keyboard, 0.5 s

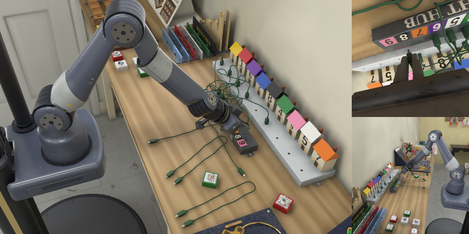R 226 923 907, 68 69 26, -35 0 94, 11. Base. Camera 1848, 0 70 72, 100 0 0

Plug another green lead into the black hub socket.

> f29 j1 x11
